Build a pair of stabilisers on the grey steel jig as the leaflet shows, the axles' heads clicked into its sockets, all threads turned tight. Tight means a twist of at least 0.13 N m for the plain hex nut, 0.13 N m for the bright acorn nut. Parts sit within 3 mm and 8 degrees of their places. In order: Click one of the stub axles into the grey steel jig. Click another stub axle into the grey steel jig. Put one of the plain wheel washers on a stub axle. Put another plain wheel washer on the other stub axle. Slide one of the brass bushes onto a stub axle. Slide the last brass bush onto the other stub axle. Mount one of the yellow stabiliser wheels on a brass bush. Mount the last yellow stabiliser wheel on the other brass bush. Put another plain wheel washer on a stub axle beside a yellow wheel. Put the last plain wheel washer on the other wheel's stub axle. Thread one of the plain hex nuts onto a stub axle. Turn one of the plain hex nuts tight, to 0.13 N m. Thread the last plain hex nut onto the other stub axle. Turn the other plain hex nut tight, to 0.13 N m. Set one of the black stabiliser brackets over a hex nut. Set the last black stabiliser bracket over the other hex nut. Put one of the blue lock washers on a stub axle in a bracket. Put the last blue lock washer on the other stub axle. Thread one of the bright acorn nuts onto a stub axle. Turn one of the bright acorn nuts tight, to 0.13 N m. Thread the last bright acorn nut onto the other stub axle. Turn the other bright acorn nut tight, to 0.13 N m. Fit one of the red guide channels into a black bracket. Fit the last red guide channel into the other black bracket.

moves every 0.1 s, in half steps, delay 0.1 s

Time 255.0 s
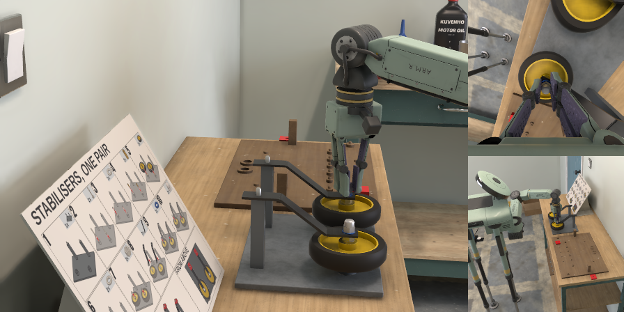C518 R551611562500600500402500481016e625567512

R493504503500616500500e487514499
R493504503500612500500e495500501
R495504504500614500500e490506501
R495504504500614500500e496498502
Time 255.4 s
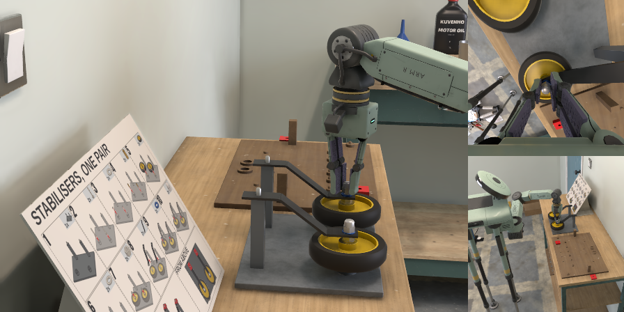C518 R549611562500600500420500560016e622570512

R496504507500614500500e493506500
R498504508500614500500e496498502
R500504507500614500500e496506500
R500504507500616500500e500498500
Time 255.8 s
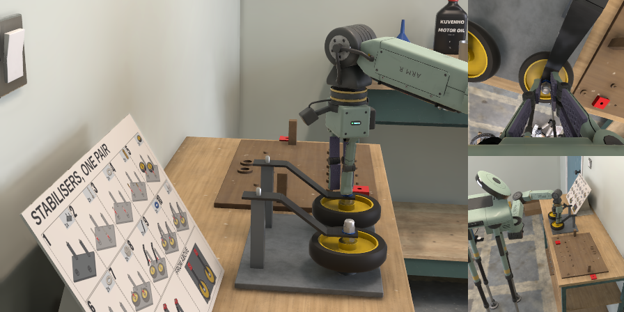C518 R549611563500600500490500600016e620570512

R502504508500614500500e496506500
R503504507500614500500e500500500
R506504506500614500500e503500499
R506504506500616500500e505496499
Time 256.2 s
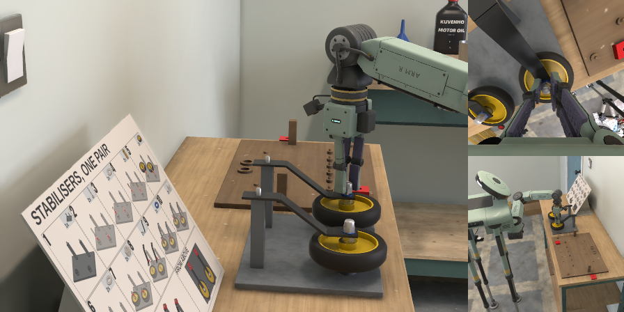C518 R549611565500600500567500574016e620571512

R507504504501612498500e502506497
R508504502501612498500e504502498
R507504500500616500500e505508496
R507504500500614500500e507504497
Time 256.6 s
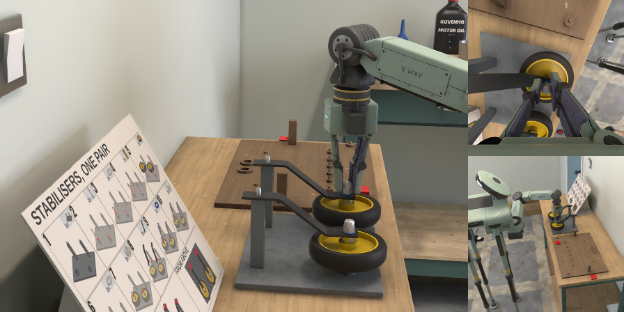C518 R550611565500600500600500501016e620570512

R507504497501616498500e507496500
R507504497501616498500e505500499
R505504496500612500500e508498498
R505504496500614500500e502508497
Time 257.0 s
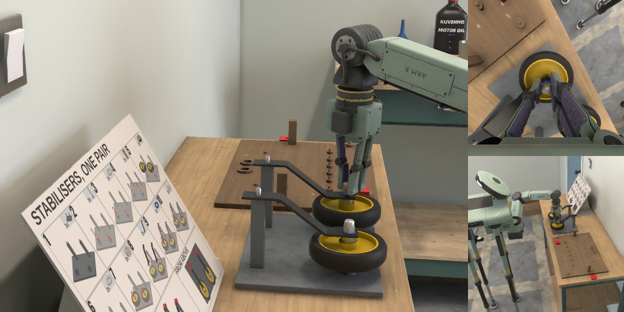C518 R552611565500600500568500427016e622570512

R503504495500614500500e504504498
R501502494500614500500e499510497
R500502493500616500500
R499502495500606500510e497512498
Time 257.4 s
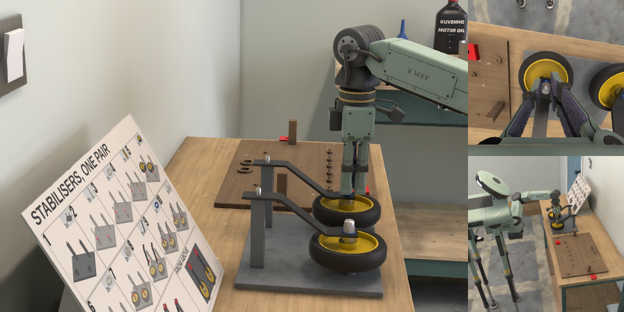C518 R552611563500600500491500400016e623572511

R499502497500566500508e506490501
R501502498500526500500
hold
R498500499500492500500
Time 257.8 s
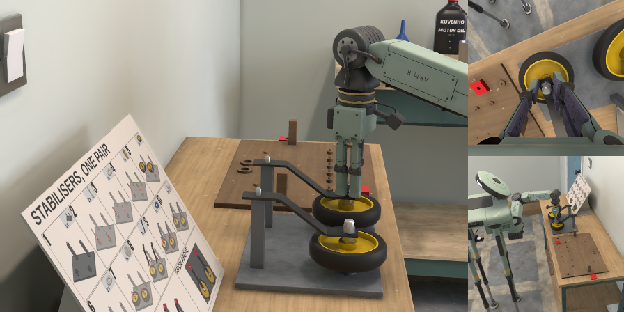C518 R552611563500600501453501412024e623573511

R492498505498456499500
R489498507498416499500
R491498506500394500500e514446516
R497498501500392500500e522448514
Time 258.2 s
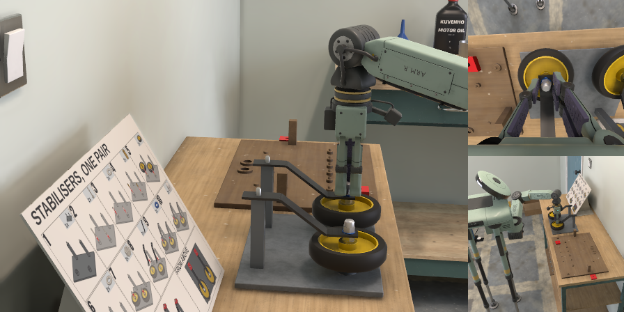C518 R551611564501600500493500400024e622569512

R501498498500390500500e510478506
R500500500500390500500
R500502500500390500500e503500499
R500500500499390502500e501502498
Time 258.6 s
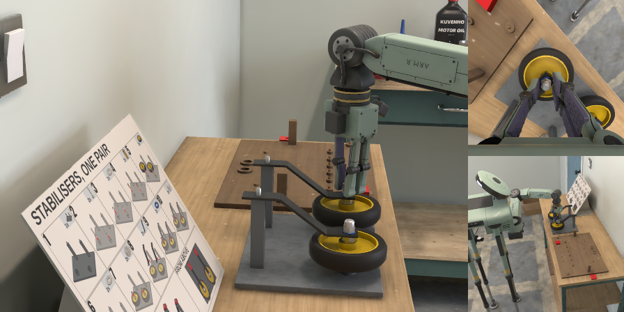C518 R550611564501600500566500425024e625561514

R500500500500390500500e499508497
R500500500500390500500e499506497
R500500500500392500500e501502498
R500500500500392500500e499504497
